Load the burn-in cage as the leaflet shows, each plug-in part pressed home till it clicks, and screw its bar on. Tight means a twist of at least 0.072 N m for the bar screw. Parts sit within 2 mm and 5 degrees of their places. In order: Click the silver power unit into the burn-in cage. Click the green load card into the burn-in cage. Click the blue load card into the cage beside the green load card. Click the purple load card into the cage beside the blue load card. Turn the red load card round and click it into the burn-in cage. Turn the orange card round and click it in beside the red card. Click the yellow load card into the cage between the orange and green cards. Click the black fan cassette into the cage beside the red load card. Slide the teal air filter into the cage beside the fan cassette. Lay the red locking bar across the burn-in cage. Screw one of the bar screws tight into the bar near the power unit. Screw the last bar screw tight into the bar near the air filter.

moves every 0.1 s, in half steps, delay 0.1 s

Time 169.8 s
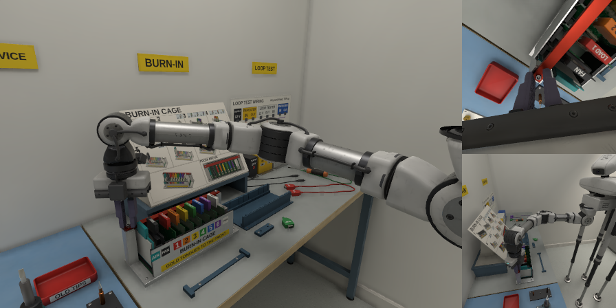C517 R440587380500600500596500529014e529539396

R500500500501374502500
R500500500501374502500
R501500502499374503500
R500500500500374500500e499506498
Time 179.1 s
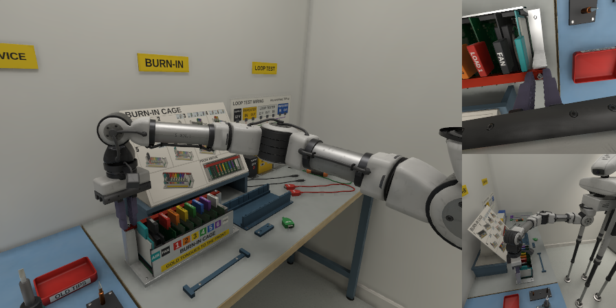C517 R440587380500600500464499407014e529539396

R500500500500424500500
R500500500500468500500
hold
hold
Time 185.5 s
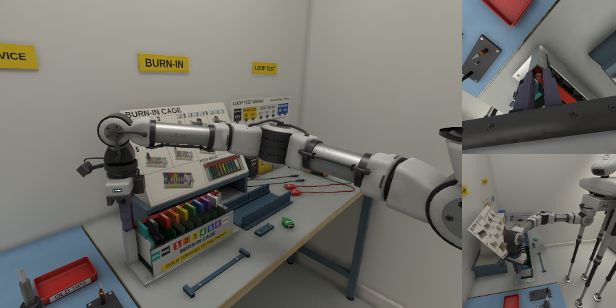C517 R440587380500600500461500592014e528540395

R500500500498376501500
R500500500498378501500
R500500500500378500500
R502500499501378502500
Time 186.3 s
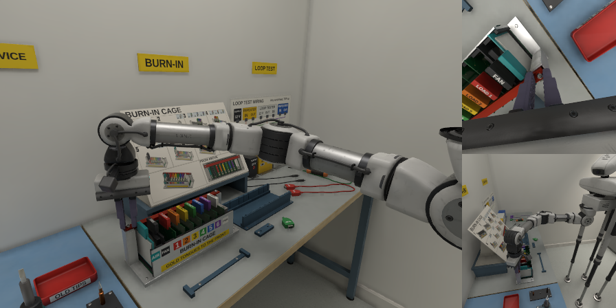C517 R440587380500600500421500439014e529539396

R500500500500424500500
hold
hold
R500500500500500500500
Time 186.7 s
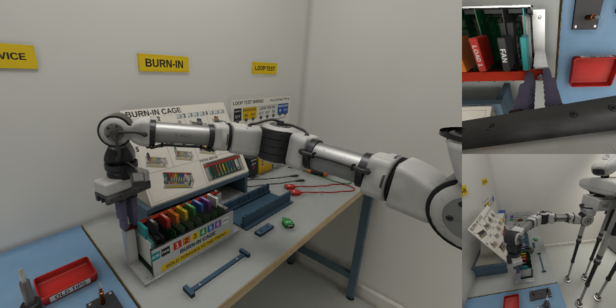C517 R440587380500600500446500416014e528539395

hold
hold
R500500500500500500486
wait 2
R501500502
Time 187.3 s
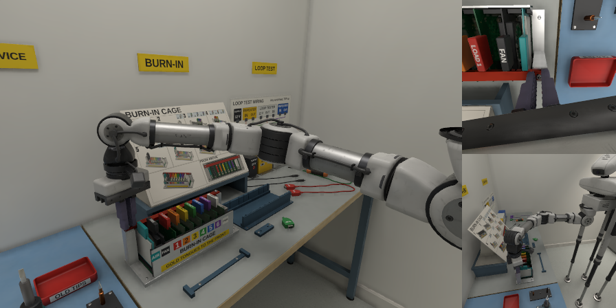C517 R440587380500600500446500416008e528539395

R501500502500510500500
R501500502500548500500
R501500502500592500500
R501500502501618497500e503506501
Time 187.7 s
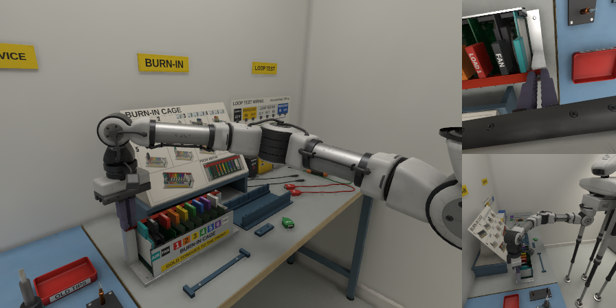C517 R440587380500600500417499445008e529539395

R502500504501624497500
R502500504501624497500
R502500504501624497500
R502500504501624497500
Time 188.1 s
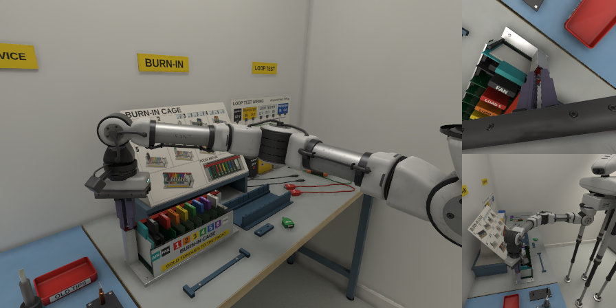C517 R440587379500600500401500516008e528540395

R504500503501624497500
R504500503501624497500
R504500503501624497500
R504500503501624497500
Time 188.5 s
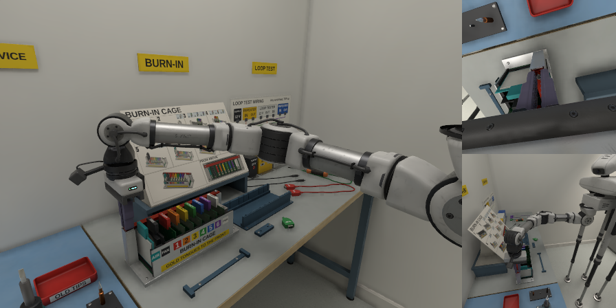C517 R440587380499600500448500585008e529539396

R504500503500624496500e502506499
R504500503498624496500
R504500503498624496500
R503500501501624497500
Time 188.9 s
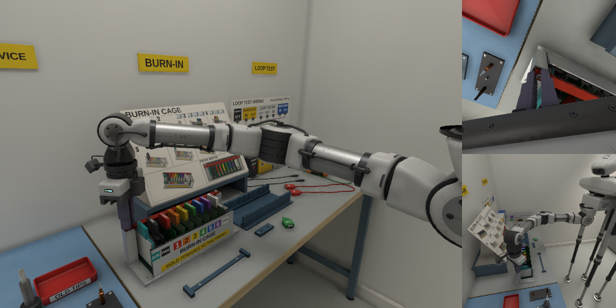C517 R440587380500600499530501595008e529540396

R501502502501624497500
R501502502501624497500
R500502504501624497500
R500502504501624497500
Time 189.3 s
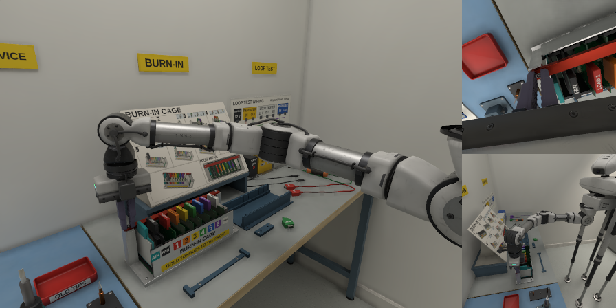C517 R440587379500600499592501540008e528539396

R502502504501624497500e497504499
R504502503501624497500
R503504501501624497500
R503504501501624497500
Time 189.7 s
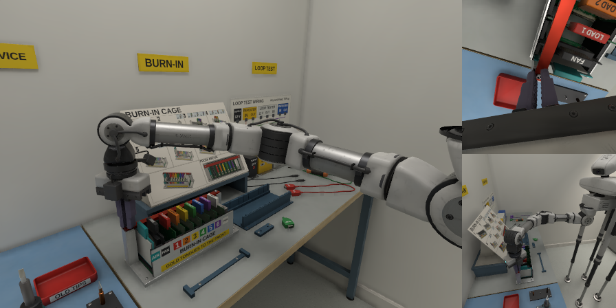C517 R440587380500600500590500456008e529539396

R502504499499616498500
R502504499499576498500
R500504500499534498500
hold
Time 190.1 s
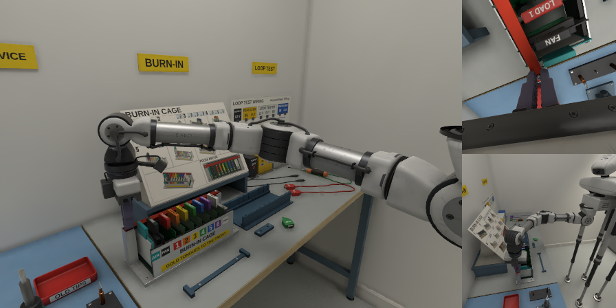C517 R440587380500600500553500415007e529539396

hold
R500502500500500500510
R500500500500500500506
hold
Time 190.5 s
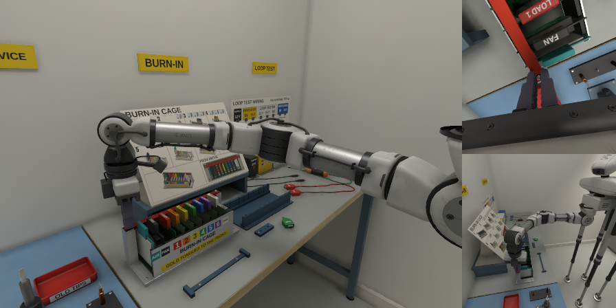C517 R440587380500600500553500415017e529539396

hold
hold
hold
hold
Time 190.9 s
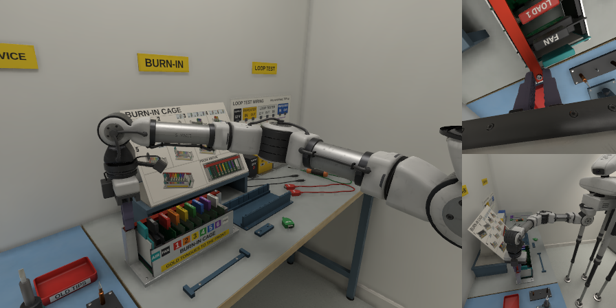C517 R440587380500600500553500415013e529539396

hold
R500484500
R502464499500498500500
R506436499
R513424499503492501500
R530436500510470506500
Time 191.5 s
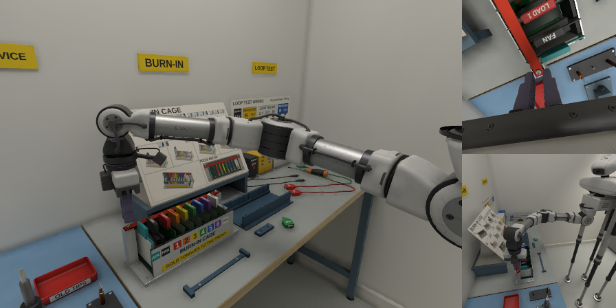C517 R441578380500600500554500416013e529533395

R546456500520446512540
R556470501524434514540e566486550
R561474499526432513540
R563478498528434510540
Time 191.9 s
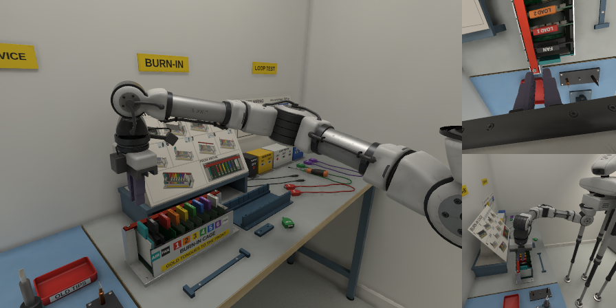C517 R450570380490599512580515442013e541529404

R562476496531434506540
R563476498534436504540
R563476498535436501540
R564474497537436500537
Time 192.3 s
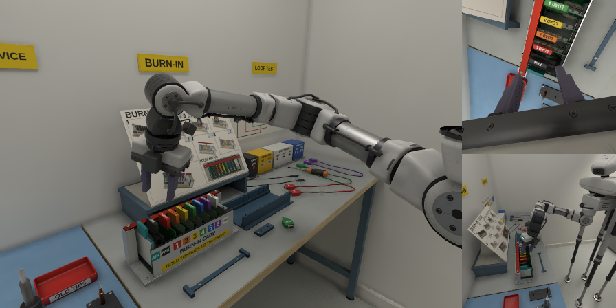C517 R463565379477594526596527489056e555523410

R564474497538438499500
R563474498541440496500
R562474496544442492500
R562476496545446491500
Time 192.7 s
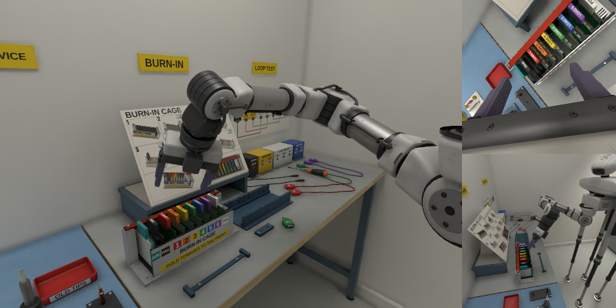C517 R477559378463584540588519543090e568517413

R558476498544448492500
R545482498533460493500
R530486497522474495500
R515494499510488497500
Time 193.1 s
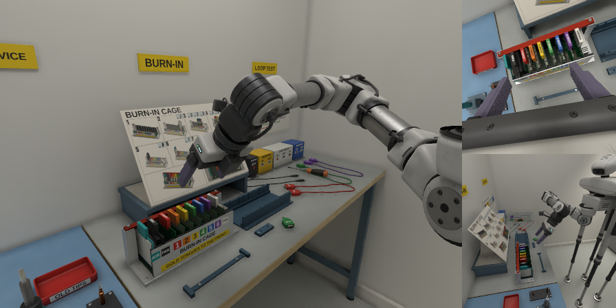C517 R487555377453575547572502569090e579512413

R504498500504496498500
hold
hold
hold
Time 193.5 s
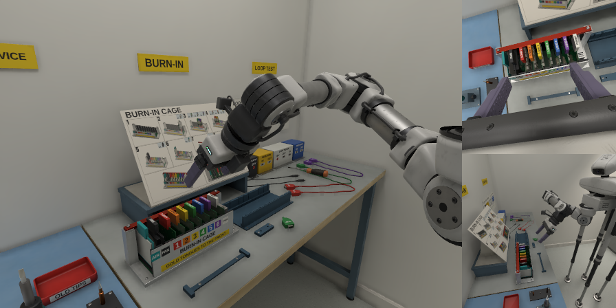C517 R487555377453575547571500570090e579511413

hold
hold
hold
hold
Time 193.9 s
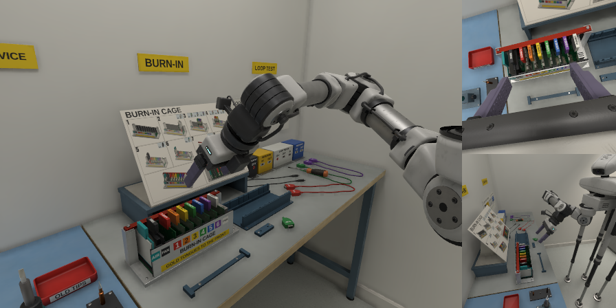C517 R487555377453575547571500570090e579511413

hold
hold
hold
hold
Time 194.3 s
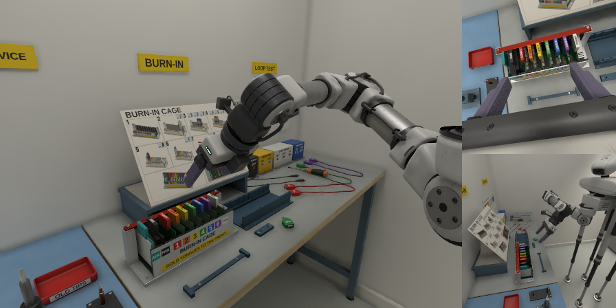C517 R487555377453575547571500570090e579511413

done
